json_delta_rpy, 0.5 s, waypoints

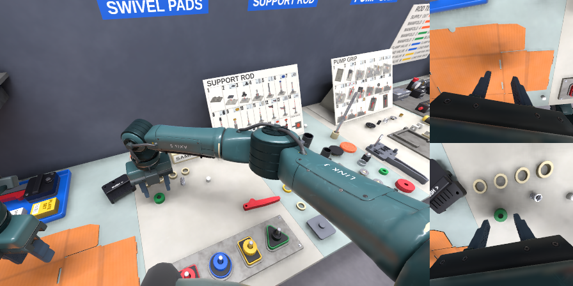R 499 67 51, 0 -1 -100, 17 -99 1, 52. L 343 300 114, 1 0 -100, -18 -98 -1, 44. Base. Camera 112 -20 540, 74 -18 -65, -23 -97 0

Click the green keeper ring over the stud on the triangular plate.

{"right": {"position": {"x": 0.0, "y": 2.1, "z": -36.1}, "rotation": {"roll": 0.0, "pitch": -0.1, "yaw": 0.0}}, "left": {"position": {"x": 0.0, "y": 0.1, "z": -0.1}}, "base": {"forward": 0.0, "left": 0.1, "turn_left": 0.0}}
